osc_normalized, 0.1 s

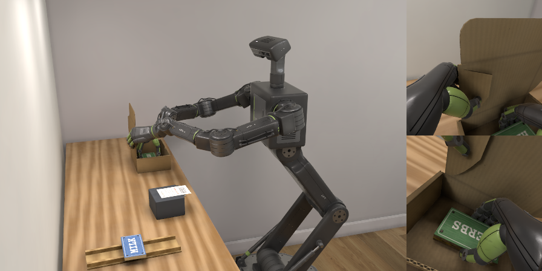R 583 -183 26, 3 27 -96, 100 6 5, 61, tips 17 8 124, 21 84 125, 4 84 125, -12 84 122, -27 84 109. L 644 -103 142, 18 -67 -72, -96 3 -26, 3, tips 16 -41 122, 21 -60 124, 4 -57 124, -13 -57 122, -27 -59 109. Base. Camera 766 1898 840, -20 -93 -32, -98 22 -2

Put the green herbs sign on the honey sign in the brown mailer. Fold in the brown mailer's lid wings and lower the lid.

[-0.003, 0.001, 0.024, 0.000, 0.000, 0.000, -0.28, 0.001, -0.032, 0.000, 0.000, 0.019, 0.000, 0.000, 0.019, 0.000, 0.000, 0.019, 0.000, 0.001, 0.024, -0.002, 0.003, -0.001, -0.002, 0.000, 0.000, 0.000, 1.00, 0.000, -0.006, 0.001, 0.000, 0.000, 0.000, 0.000, 0.000, 0.000, 0.000, 0.007, 0.000, -0.006, 0.005, 0.000, 0.000, 0.000, 0.000]
